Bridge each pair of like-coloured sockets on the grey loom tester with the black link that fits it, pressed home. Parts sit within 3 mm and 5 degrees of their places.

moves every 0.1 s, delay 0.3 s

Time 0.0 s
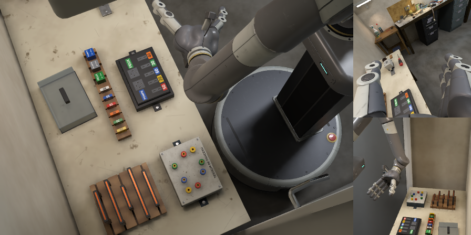C571 R507745407487539591592539497153t500408676i530590678m500590678r470590678e561630348

hold
Ri500503499r500503499
Ri500513494r500513494
Ri500520490r500520490
Ri500528482r500528482
Ri500522485r500522485
Ri500515489r500515489
Ri500507494r500507494
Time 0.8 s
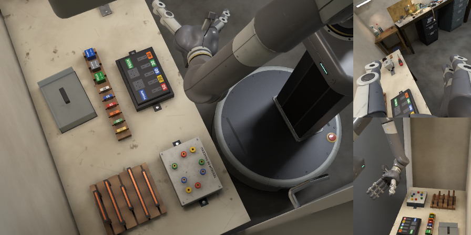C571 R507745407487539591592539497153t500408676i530601673m500590678r470601673e561630348

hold
Rt500501500m500499500
R500500496498501502500t500505500m500495500
R500501491496502506500
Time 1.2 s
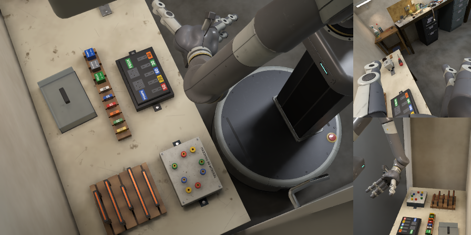C571 R507745407487539591592539497153t500407676i530624658m500590678r470624658e561630348

R499502484492504510500t500504500m500496500
R499502478489506514500t500504500m500496500
R499502473486509518500t500504500
R499503470483512521500t500512503i500502498m500481504r500502498
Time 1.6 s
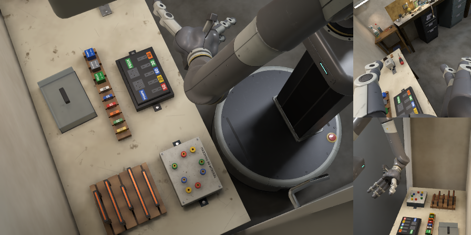C571 R507745404486542590589544493150t500412676i530620661m500585678r470620661e561629348

R499503469481515522500t500502499i500504496m500499499r500504496
R498503470480517522500t500512503i500503498m500480503r500503498
R498502471479519521500t500524503i500499500m500463500r500499500
R499502472479520520500t500496499i500505496m500508498r500505496
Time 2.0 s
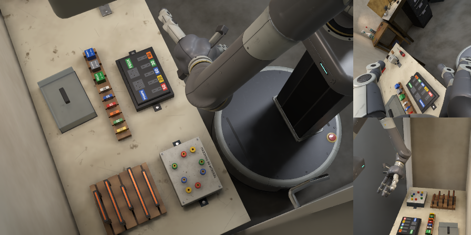C571 R507747392485558580570563468133t500419677i530620661m500575680r470620661e566624352

R499503473479521519500t500490497
R499503475479523518500
R499503475479524516500
R499503475479524515500
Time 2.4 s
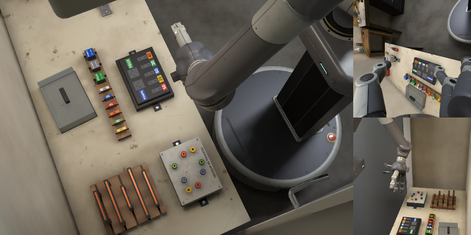C571 R507749378485576564534564431110t500428679i530622660m500561682r470622660e571618359

R499503475479525514500
R499503476479527513500
R499504476479527512500
R499504476480527511500
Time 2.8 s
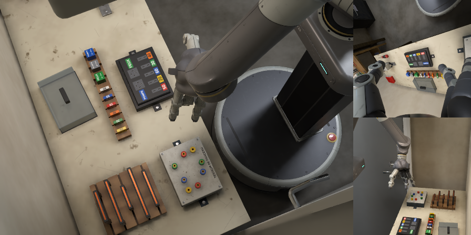C571 R506750366484589543490542410140t500418676i530624657m500581678r470624657e575614365

R499505476480528510500
R499506475480528509500
R498506475480529508500
R498506475480529506500
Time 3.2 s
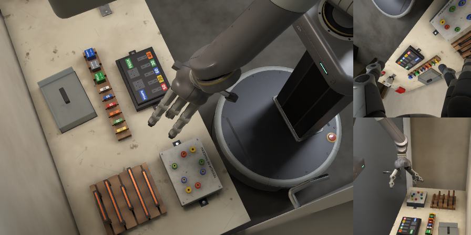C571 R506752355481596522447508416142t500416676i530624657m500581678r470624657e577612369

R498507475480529506500
R498508475480529505500
R498509474480528504500
R497510473480528504500
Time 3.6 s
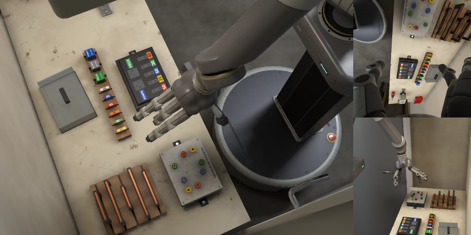C571 R505755343475597502416480450142t500416676i530624657m500581678r470624657e578612369

R497512472480529504500
R497514472480529503500
R496515471480528502500
R494517471480528501500
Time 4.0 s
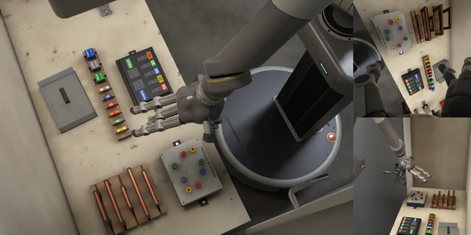C571 R503759331466593487406466499142t500416676i530624657m500581678r470624657e577613366

R493520470480527501500
R492522470480527501500
R490525472481526501500
R488528474482525500500
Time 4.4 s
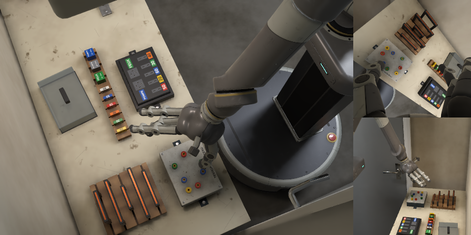C571 R501764319457588478415470544142t500416676i530624657m500581678r470624657e572617360

R488529478484522500500
R489528483487518500500
R491524489491512500500
R492519493495506500500
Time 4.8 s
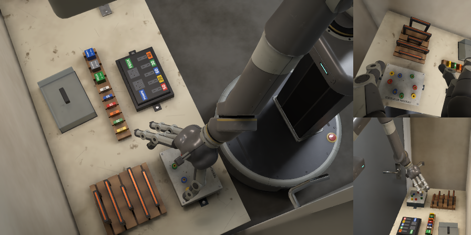C571 R496776306446580474445490583142t500416676i530624657m500581678r470624657e559628352

R495512497
R498505499
hold
hold
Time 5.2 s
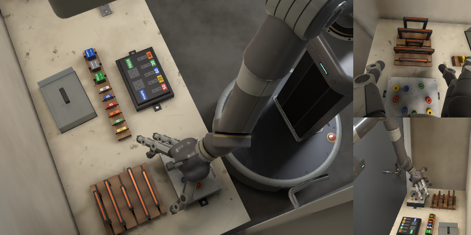C571 R491786301442577474459500591142t500416676i530624657m500581678r470624657e550639347

R500501500t500501500m500499500
R495505499t500506500m500495500
R489510498
R484517498m500495500
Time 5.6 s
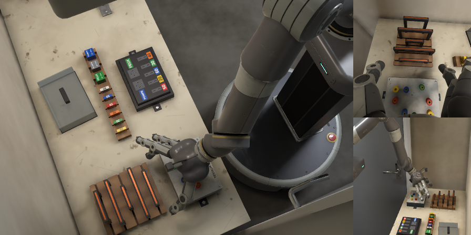C571 R491786301442577474459500591142t500416676i530624657m500581678r470624657e549640346

R483521498t500502500m500496500
R487522499t500501500m500496500
R492521500t500502500m500495500
R497517500499501501500t500503500m500495500
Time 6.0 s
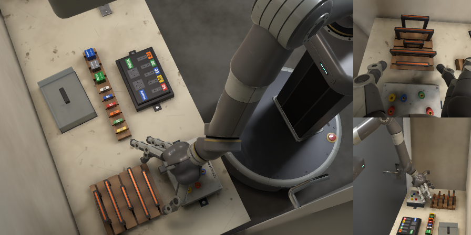C571 R486792300442577474459500591130t500422676i530624657m500575678r470624657e545644346

R499512500t500504500m500495500
R500506500500500500500t500504500m500495500
Rm500495500
R500499500t500503500m500495500
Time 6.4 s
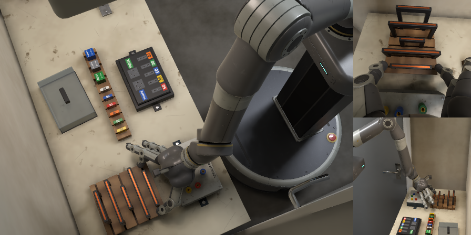C571 R483800300441576474459500591123t500424676i530624657m500570678r470624657e540653344

Rt500503500m500495500
Rt500504500m500495500
Rt500504500m500495500
Rt500500499m500499500
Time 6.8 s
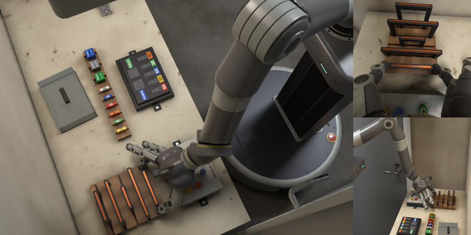C571 R483801300441577474459500591113t500428676i530624657m500564678r470624657e539654344

Rt500518501i500497502m500472499r500497502
Rt500537498i500494505m500445489r500494505
Rt500552493i500493506m500428476r500493506
Ri500492506r500492506
Rt500553491i500492506m500427474r500492506
R500499500i500492506r500492506
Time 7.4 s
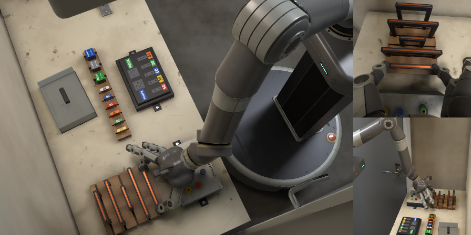C571 R483801300441577474459500591106t500431676i530622659m500560678r470622659e539654344

R500493500t500552492i500492505r500492505
R501486501i500492505r500492505
R505477502i500492505r500492505
R510471504i500492505r500492505
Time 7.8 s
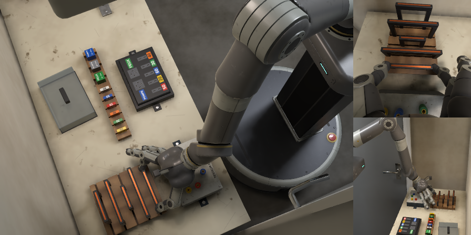C571 R483801300441577474459500591104t500433676i530613667m500560678r470613667e539654344

R522473510i500492504r500492504
R533480515
R539489517
R541496518i500497501r500497501
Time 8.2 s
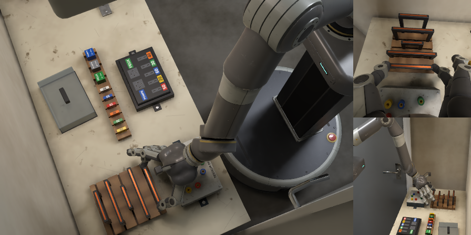C571 R485792301441576473459500591104t500433676i530603673m500560678r470603673e544646346

R537500516
R530502513
R522503509
R514503506
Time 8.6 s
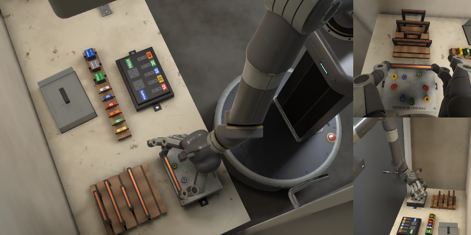C571 R499786307441576473459500591104t500433676i530597675m500560678r470597675e550637349

R507502503
hold
hold
hold
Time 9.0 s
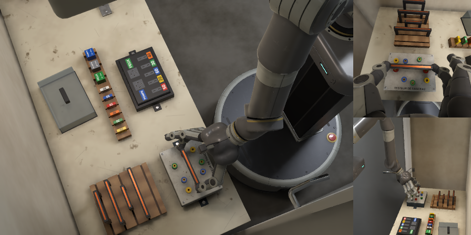C571 R511787313441576473459500591104t500432676i530595676m500560678r470595676e551637348

R500501501
R499502500
R499504500
R500505500
R500505500
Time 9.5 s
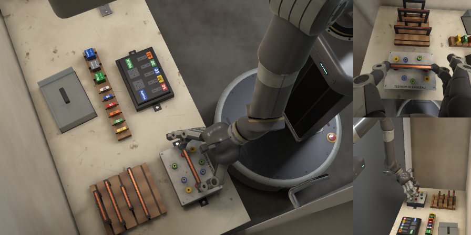C571 R512787313441577474459500591104t500432676i530595676m500560678r470595676e551637348

R500505500
R500506500
R500506500
R500505500
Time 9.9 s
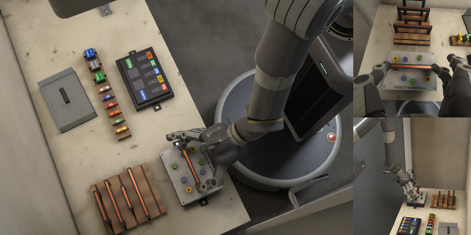C571 R512789313441577474459500591104t500432676i530595676m500560678r470595676e550639347

R501505500
R501505500
R500505500
R500507500
